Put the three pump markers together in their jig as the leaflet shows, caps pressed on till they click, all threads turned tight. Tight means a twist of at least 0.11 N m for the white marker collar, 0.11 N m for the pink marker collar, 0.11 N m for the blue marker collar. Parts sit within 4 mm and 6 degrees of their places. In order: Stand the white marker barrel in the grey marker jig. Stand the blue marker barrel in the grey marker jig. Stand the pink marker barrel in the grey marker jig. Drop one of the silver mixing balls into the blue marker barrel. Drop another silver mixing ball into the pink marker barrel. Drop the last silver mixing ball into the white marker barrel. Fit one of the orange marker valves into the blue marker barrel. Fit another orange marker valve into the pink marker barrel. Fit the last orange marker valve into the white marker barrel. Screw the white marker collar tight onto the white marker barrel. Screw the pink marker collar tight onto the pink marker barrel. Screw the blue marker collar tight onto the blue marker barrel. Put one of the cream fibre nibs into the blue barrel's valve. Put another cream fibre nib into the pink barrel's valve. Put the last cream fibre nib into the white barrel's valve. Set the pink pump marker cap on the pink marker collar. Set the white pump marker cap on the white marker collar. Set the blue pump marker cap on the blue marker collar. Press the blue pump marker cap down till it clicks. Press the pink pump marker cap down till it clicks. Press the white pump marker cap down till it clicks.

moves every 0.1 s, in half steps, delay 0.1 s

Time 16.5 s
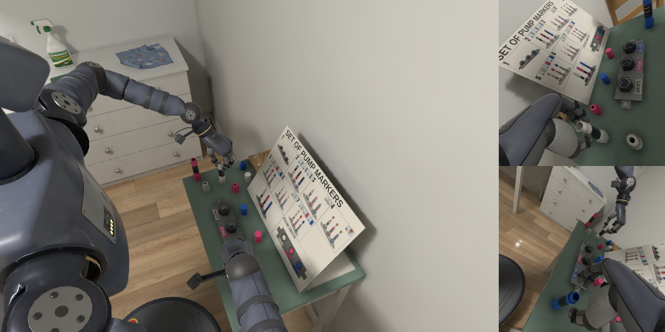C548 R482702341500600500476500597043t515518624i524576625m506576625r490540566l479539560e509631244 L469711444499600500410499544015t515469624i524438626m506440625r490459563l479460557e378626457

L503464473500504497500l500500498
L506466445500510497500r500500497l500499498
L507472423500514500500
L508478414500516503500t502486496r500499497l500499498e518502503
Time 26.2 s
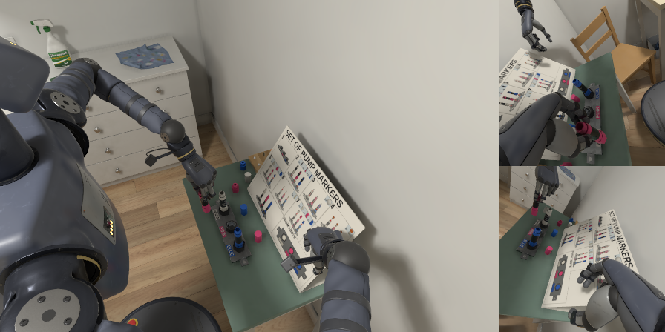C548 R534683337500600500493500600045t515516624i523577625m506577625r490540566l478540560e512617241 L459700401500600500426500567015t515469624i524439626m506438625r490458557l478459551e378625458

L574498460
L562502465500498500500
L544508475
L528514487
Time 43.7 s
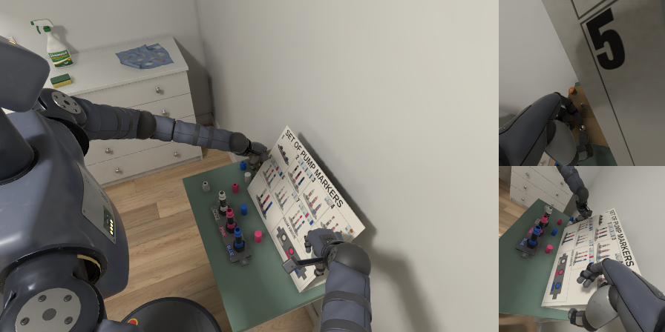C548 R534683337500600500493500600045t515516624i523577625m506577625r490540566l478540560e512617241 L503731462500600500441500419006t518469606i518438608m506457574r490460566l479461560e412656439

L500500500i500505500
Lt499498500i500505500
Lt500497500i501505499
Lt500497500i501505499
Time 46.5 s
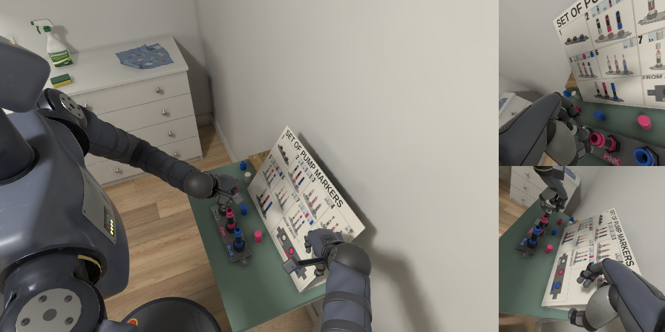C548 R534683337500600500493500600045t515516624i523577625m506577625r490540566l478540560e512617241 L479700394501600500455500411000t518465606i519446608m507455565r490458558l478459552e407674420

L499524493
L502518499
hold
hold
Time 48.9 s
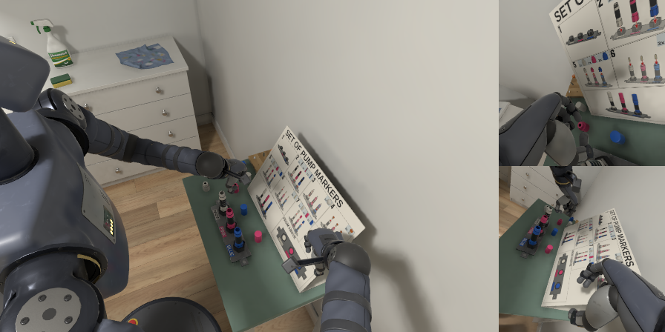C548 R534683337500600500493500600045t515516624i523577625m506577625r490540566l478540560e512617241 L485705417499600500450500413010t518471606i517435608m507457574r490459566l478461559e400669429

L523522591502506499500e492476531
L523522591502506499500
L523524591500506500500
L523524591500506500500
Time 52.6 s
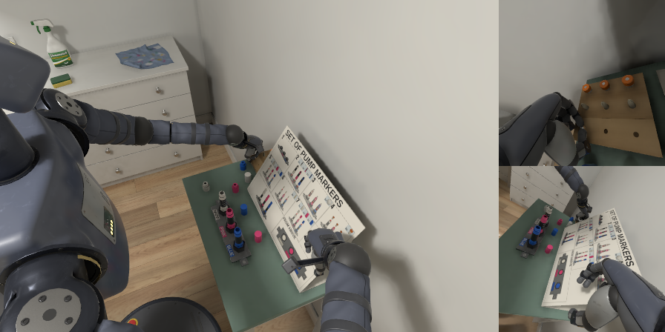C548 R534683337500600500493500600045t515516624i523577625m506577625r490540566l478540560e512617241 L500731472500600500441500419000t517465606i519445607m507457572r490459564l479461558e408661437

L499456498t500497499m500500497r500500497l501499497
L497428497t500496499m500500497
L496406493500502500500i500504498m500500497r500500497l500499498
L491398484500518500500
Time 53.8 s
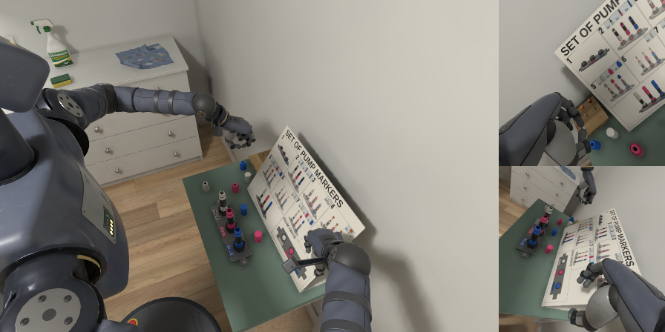C548 R534683337500600500493500600045t515516624i523577625m506577625r490540566l478540560e512617241 L487691444500600501402500480000t518465606i519446608m507456564r490458557l479459552e385641452

L461516402498566501500
L459526403497566500500
L460534408497562500500
L465536416499544498500
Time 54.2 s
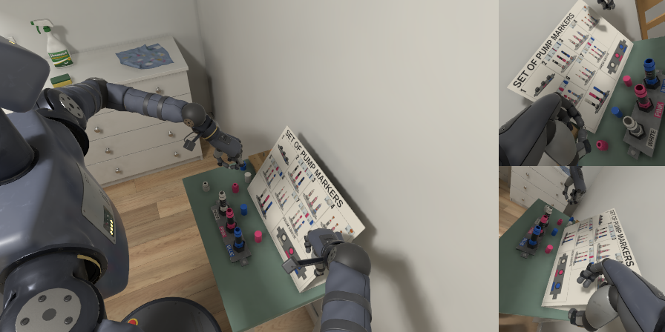C548 R534683337500600500493500600045t515516624i523577625m506577625r490540566l478540560e512617241 L478695423500600500404500529000t518465606i519446608m507456564r490458557l479459552e380637454

L471536430499524498500
L480534452498510501500
L489528472
L495524488
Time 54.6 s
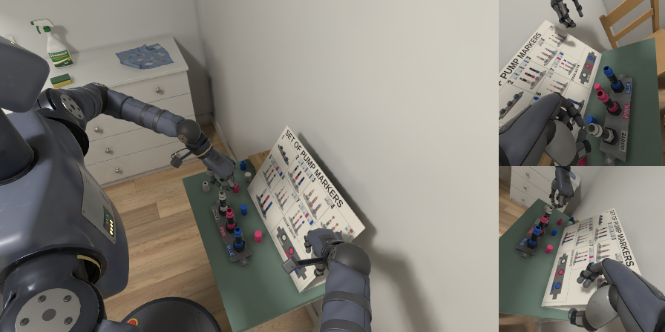C548 R534683337500600500493500600045t515516624i523577625m506577625r490540566l478540560e512617241 L473702409500600500410500544000t518465606i519446608m507456564r490458557l479459552e379640452

L499520496
L500510500
hold
hold
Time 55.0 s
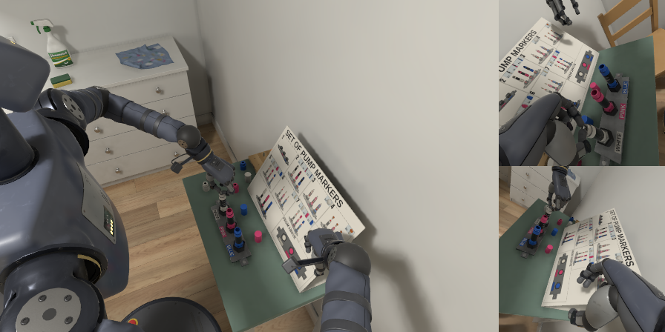C548 R534683337500600500493500600045t515516624i523577625m506577625r490540566l478540560e512617241 L472705408500600500410500544000t518465606i519446608m507456564r490458557l479459552e379642451

L500500500
Lt501497499i501503498
Lt500499499i500501499
L500498500t500501500i500499500
Lt500502500i500498500
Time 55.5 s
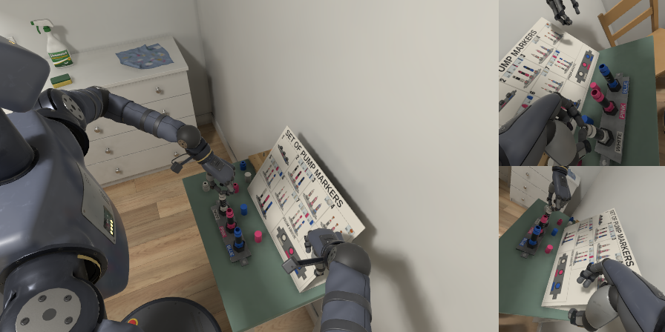C548 R534683337500600500493500600045t515516624i523577625m506577625r490540566l478540560e512617241 L472705409500600500410500544000t518465606i519446608m507456564r490458557l479459552e379642451

Lt500504501i500496500
Lt500508501i499490500m500501504r500500502l500501502
Lt500504500m500500506l501502503
Lm500500506r500502506l500501505
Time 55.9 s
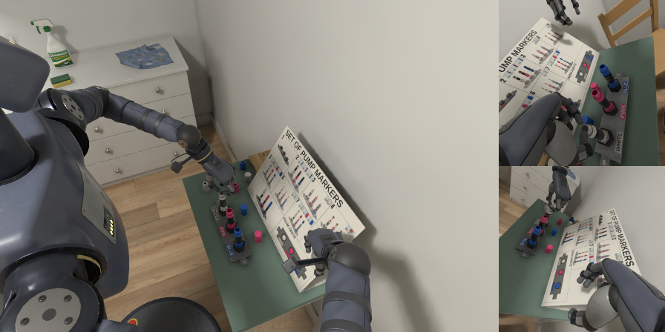C548 R534683337500600500493500600045t515516624i523577625m506577625r490540566l478540560e512617241 L472705409500600500410500544008t518471607i518438608m507456566r490458559l479460553e379642451

L500498500m499500506r500500504
L500486500r499500503l500500503
L500476500r500500502
L500472500m500500501r500500502l500500502
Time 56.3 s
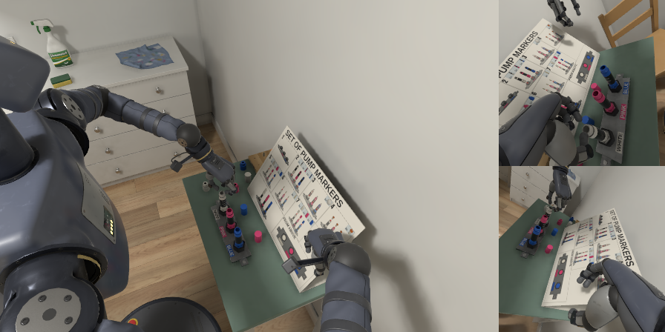C548 R534683337500600500493500600045t515516624i523577625m506577625r490540566l478540560e512617241 L472703409500600500410500544010t518471606i518435608m506456573r490459563l479461558e379642451

L500476500r500500502
L499486498r500501501
L499496498r500501501
hold
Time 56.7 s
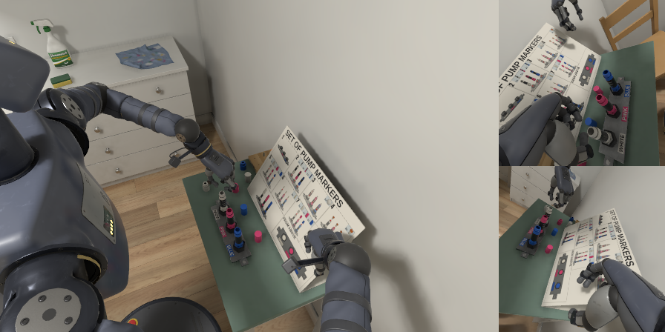C548 R534683337500600500493500600045t515516624i523577625m506577625r490540566l478540560e512617241 L472699408500600500410500544010t518471606i518435608m506457574r490460566l478461559e379640452

hold
Lt500501501i499499502m500500501
Lt500507509i499491511m500499512
Lt501520517i499477516m499487534
Lt501532515i502467512m497456546
Lt499532507i505471504m501443536
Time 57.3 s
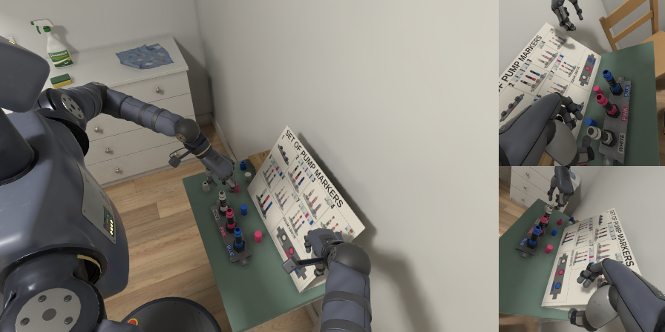C548 R534683337500600500493500600045t515516624i523577625m506577625r490540566l478540560e512617241 L472699409500600500410500544025t518479617i516423620m506455590r490460566l478461559e379639452

Lt497521500i505485499m501458515
Lt497509498i505495499m502476502
Lt498503499
hold
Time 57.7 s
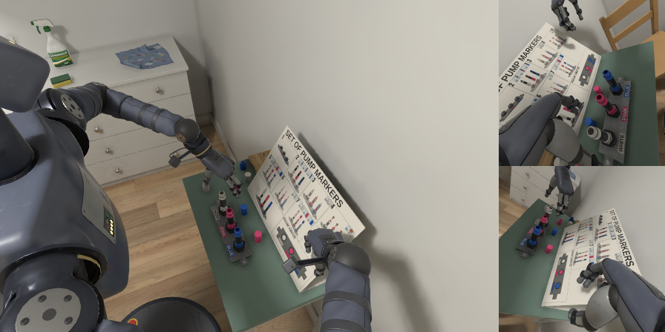C548 R534683337500600500493500600045t515516624i523577625m506577625r490540566l478540560e512617241 L472699408500600500410500544096t516511623i522395624m506399626r490460566l478461559e379640452

hold
hold
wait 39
L501502520500494500500t500490501i500510501m500505499
L504506541500486500500t500484501i500516501m500511499
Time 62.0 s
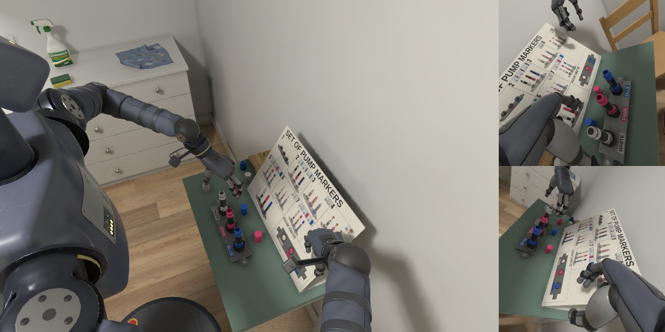C548 R534683337500600500493500600045t515516624i523577625m506577625r490540566l478540560e512617241 L472699409500600500410500544096t515512623i524395624m506394626r490460566l478461559e379640452

L506510566500476500500t500485501i500514501m500512500
L509514584500470500500t500488500i500512500m500513500
L514516593500468500500t500486500i500512500m500513500
L518516595502466499500t500487500i500511500m500512500
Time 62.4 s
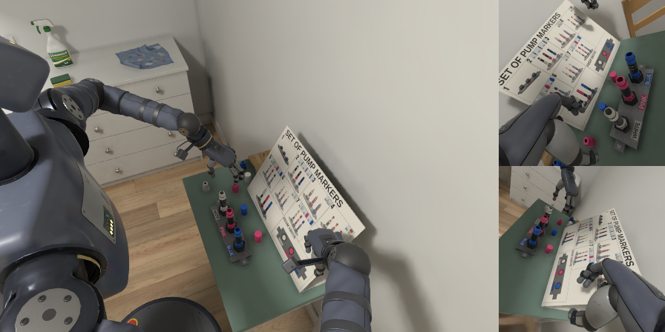C548 R534683337500600500493500600045t515516624i523577625m506577625r490540566l478540560e512617241 L474702424500600500403500526066t515493624i524414625m506410625r490460566l478461559e377637453

L524518593502470499500t500489500i500510500m500512500
L531518589500476500500t500497500i500505500m500510500
L543518587500478500500t500498500i500504500m500505500
L553520581502480499500t500501500i500501500m500499500
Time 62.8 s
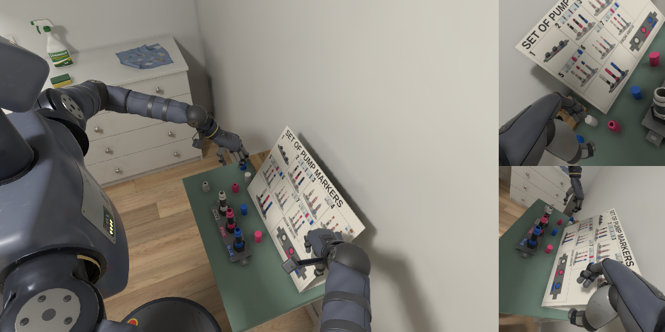C548 R534683337500600500493500600045t515516624i523577625m506577625r490540566l478540560e512617241 L480706445500600499400500505042t515482624i524425625m506425625r490460566l478461559e378638453

L567520566502480499500t500495500i500504500m500501500r500500499l501500499
L580518550503480500500t500498500i500501500r500500501l501500500
L589518529503480500500t500497500i500502500r500500499
L596516510502480499500t500501500i500499500r500500501
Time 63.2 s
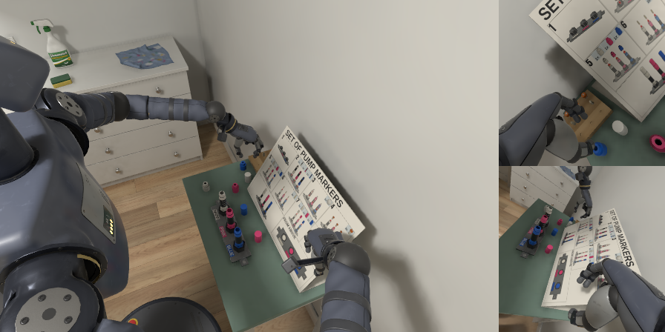C548 R534683337501600500493500600045t515516624i523577625m506577625r490540566l478540560e512617241 L496710458500600500401500490037t515479625i524428625m506426625r490460566l479461559e392646450

L598516500502482499500
L597518499503484500500
L587520497503490500500
L573520496
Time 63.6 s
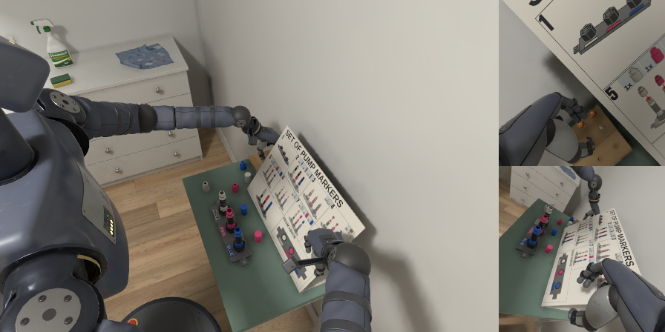C548 R534683337501600500493500600045t515516624i523577625m506577625r490540566l478540560e512617241 L517714459500600500403500477038t515480625i524427626m506426625r490460566l479461559e413653442

L550520500
L528518499
L513512500
hold
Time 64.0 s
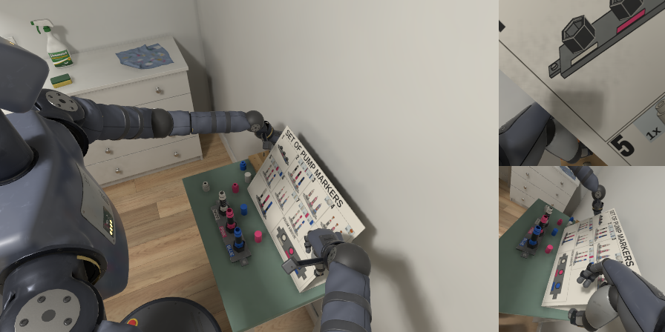C548 R534683337501600500493500600045t515516624i523577625m506577625r490540566l478540560e512617241 L525718458500600500403501476036t515480625i524427626m506430625r490460566l479461559e426653436

Lm501495501
hold
L509504498t500495500i500505500m500501501
L511514498t500494500m500504501
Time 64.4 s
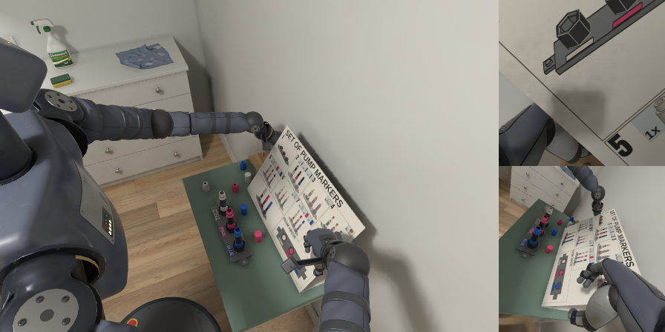C548 R534683337501600500493500600045t515516624i523577625m506577625r490540566l478540560e512617241 L526719459501600501403502476036t515480625i524427626m506431625r490460566l479461559e426654436

L514526498498502504500i500505500m500505500
L508528501t500495500i500506500m500505500
L504524499t500495500i500505500m500505500
L503516500498500501500t499495500i500506500m500504501
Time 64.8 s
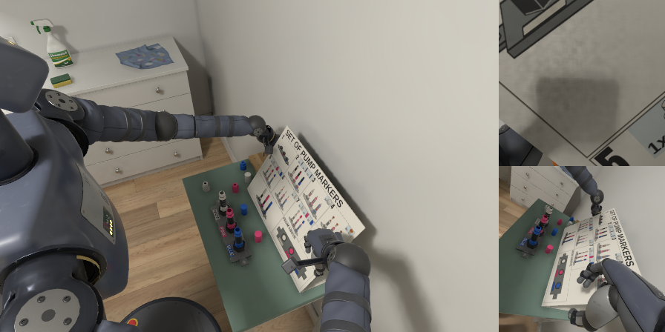C548 R534683337500600500493500600045t515516624i523577625m506577625r490540566l478540560e512617241 L527724458500600501403501477021t516473625i524435626m506440625r490460566l479461559e429654433

L500508500t499495500i500506500m500505500
L498502501t499500500i500506500m500505500
Li500506500m500501500
Lt500500499i500506499
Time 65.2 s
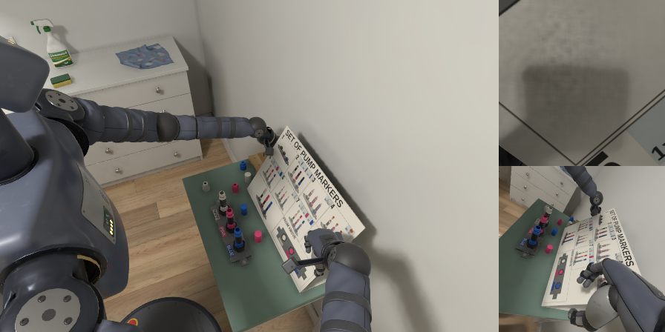C548 R534683337500600500493500600045t515516624i523577625m506577625r490540566l478540560e512617241 L528725458500600500403500477014t515472625i524442626m506444626r490460566l479461559e431654432

Li500506499
Lt500494499i500501500m500503499r500500499
Lt500489498i499502499m500506498r500500498l500500498
Lt501487497i499503498m500507497r500500497
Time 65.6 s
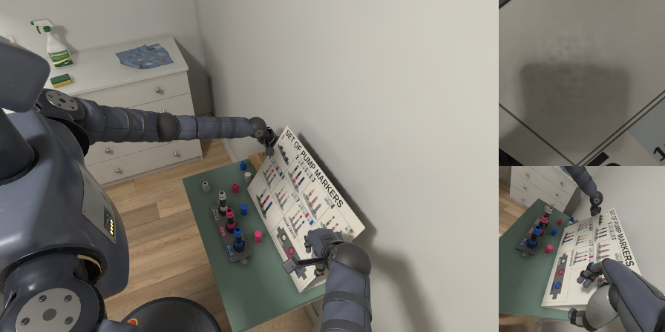C548 R534683337500600500493500600045t515516624i523577625m506577625r490540566l478540560e512617241 L527725458500600500403500476011t515471625i524446625m506444626r490460566l479461559e431654432

L500498500i499504498r500500497l500500497
L500480500t500491498i499503499m499506497r500500497
L496460498500498500500r500500497l501500498e478488524
L472446489500490500500r500500497l501499498
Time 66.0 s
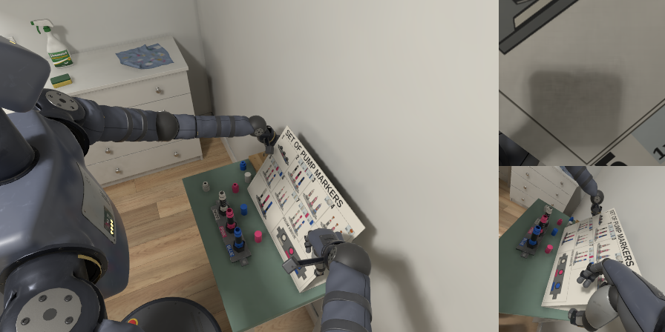C548 R534683337500600500493500600045t515516624i523577625m506577625r490540566l478540560e512617241 L527722458500600500403500476010t516470625i523446625m506444626r490460562l479460556e430654433

L445444479500482500500r500500497l500499498
L427444473500474500500
L420444471498468501500t500489497i499504498m500507497r500499497l500500498
L421446463498466501500t500488497l500499498
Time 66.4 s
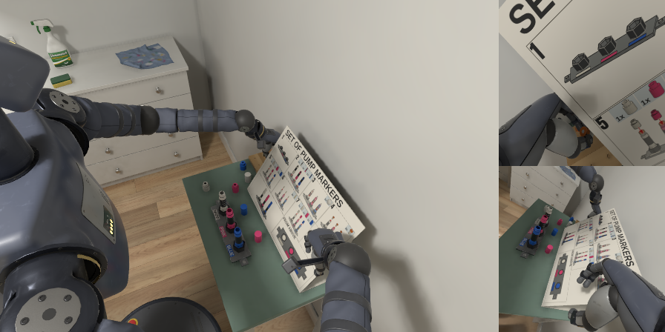C548 R534683337500600500493500600045t515516624i523577625m506577625r490540566l478540560e512617241 L515710454500600500408500461010t516470625i523446625m506444626r490460559l479460554e415654441

L424450454500466500500l500499498
L431454441498468501500t499488497r499499499
L439458429498468501500l500499499
L449466420498466501500
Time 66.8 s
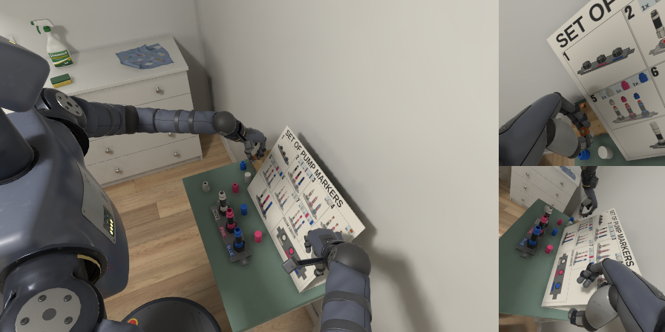C548 R534683337500600500493500600045t515516624i523577625m506577625r490540566l478540560e512617241 L499699443500600500420500440009t515470625i523447625m507444626r490459557l478458552e400655443

L462474409498468501500r500498499
L470480404500478503500
L475484400500488503500
L481488398e531528466
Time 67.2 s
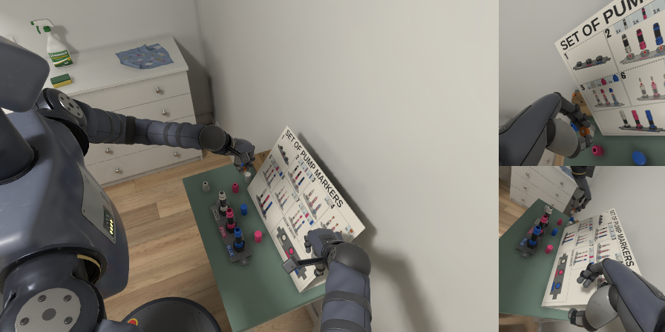C548 R534683337500600500493500600045t515516624i523577625m506577625r490540566l478540560e512617241 L490694423500600500434500425009t515470625i523447625m507444626r490457556l478458551e400661438

L485492397500502503500e535528464
L491494397498506501500e537530457
L494498397500506500500e538530452
L495498396500508500500e541526449
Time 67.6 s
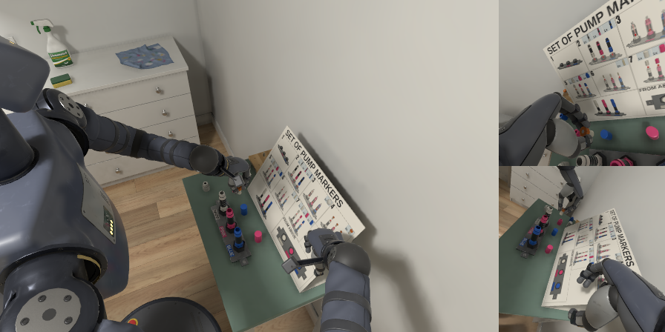C548 R534683337500600500493500600045t515516624i523577625m506577625r490540566l478540560e512617241 L487692401500600500433500426009t515470625i523447625m507444626r490457556l478458551e407667430

L497498398498510501500
L499502406498508501500
L500508421500506500500
L500514445m499508496
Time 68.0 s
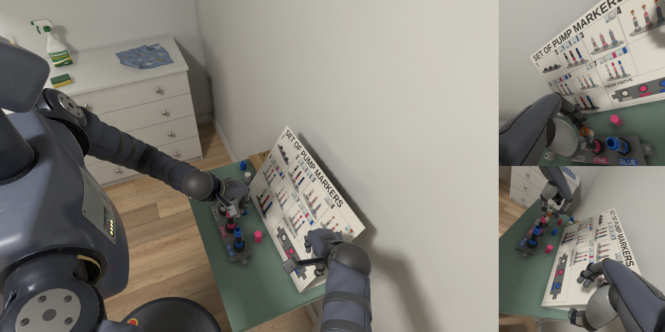C548 R534683337500600500493500600045t515516624i523577625m506577625r490540566l478540560e512617241 L486692379500600500429500430009t515470625i523447625m507444626r490457556l478458551e415673418

L500520469
L500516487
Lt499492498i500501500m500506497
L498500501
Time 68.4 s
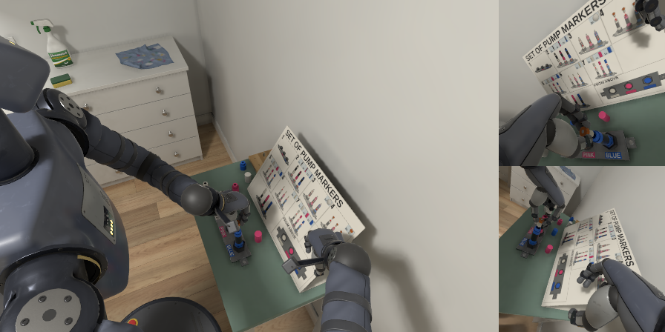C548 R534683337500600500493500600045t515516624i523577625m506577625r490540566l478540560e512617241 L486695373500600500428500431009t515470625i523447625m506444626r490457556l478458551e417675412

hold
L500500500i500502499l500501500
L502504499507500505500
L500508497514500507500
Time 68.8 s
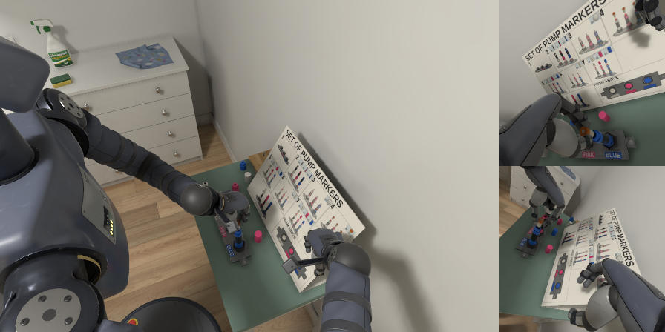C548 R534683337500600500493500600045t515516624i523577625m506577625r490540566l478540560e512617241 L486696373500600500428500431010t515470625i524446625m507444626r490457556l478458551e417675412

L500510497512500505500
L500514497
L500516500
L498520501e494498508
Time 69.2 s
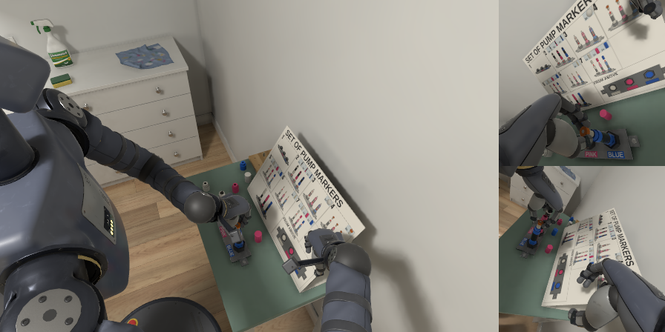C548 R534683337500600500493500600045t515516624i523577625m506577625r490540566l478540560e512617241 L486698373496600507428502431010t515470625i524446625m507444626r490457556l478459551e419675410

L498518501e495498507
L500516500
L500512500
L500506500
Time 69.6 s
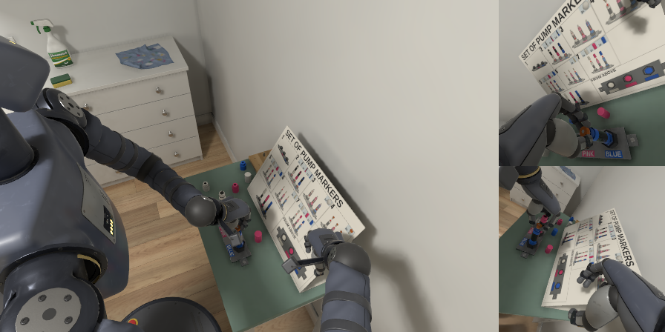C548 R534683337500600500493500600045t515516624i523577625m506577625r490540566l478540560e512617241 L486702373496600507428502431010t515470625i524446625m507444626r490457556l478459551e418675411

L500502500
hold
hold
L500502500t499495499i500501500m499504498
Lt500499500i500501500m500501500
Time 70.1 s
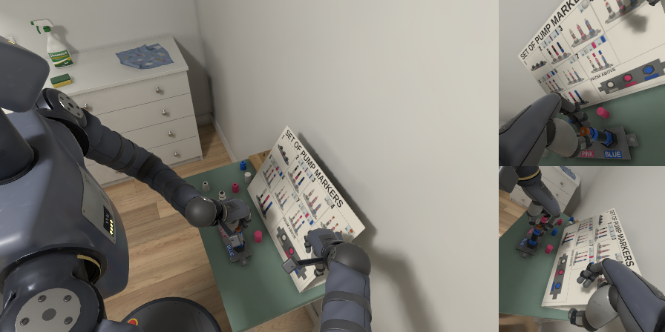C548 R534683337500600500493500600045t515516624i523577625m506577625r490540566l478540560e512617241 L486703373496600507428502431010t515470625i524446625m507444626r490457556l478459551e418675411

Lt500501500i500499500m500499500
Lt500502500i500497500m500497500
Lt500504500i500495500m500496500
L500500500t500506499i500489500m500489499r500501502l500500501
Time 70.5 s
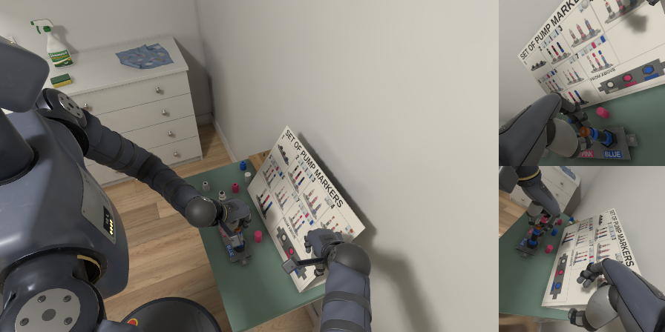C548 R534683337500600500493500600045t515516624i523577625m506577625r490540566l478540560e512617241 L486703373496600507428502431013t515472625i524445625m507442626r490457556l478459551e417675411

L500494500t500510500i500484501m500485500r500503503
L498488501t500505500m500488500r500502506l501502505
L500474506t500502500i500492500r500500505l501501503
L499462517r500500503l501501505
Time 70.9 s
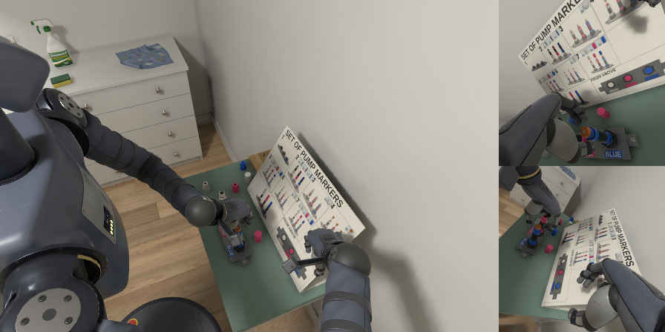C548 R534683337500600500493500600045t515516624i523577625m506577625r490540566l478540560e512617241 L486702373496600507428502431036t515481625i524430626m507428626r490459559l478459553e418675411

L497456545500498500500r500500502l501501504
L493460575498496501500r500500502
L490466593500494500500r500500502l500500502e472474563
L488474600500494500500r500500502l500500501
